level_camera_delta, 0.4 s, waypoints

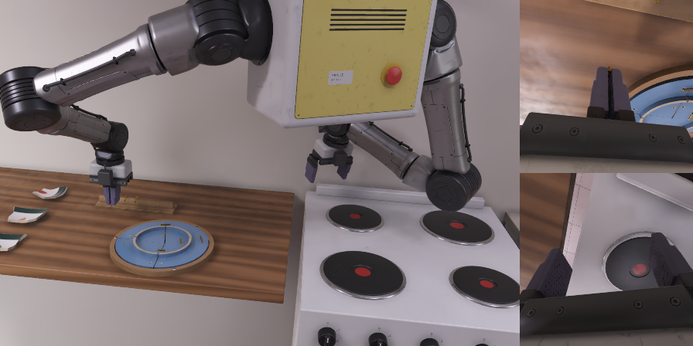R 215 564 1373, -11 98 18, 91 3 41, 94. L -352 612 1255, 0 100 1, 99 0 -12, 3. Base. Camera 678, 2 38 92, 100 -5 0

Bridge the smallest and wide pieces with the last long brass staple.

R500500500500500499500 L552508397499498500497 B500500500
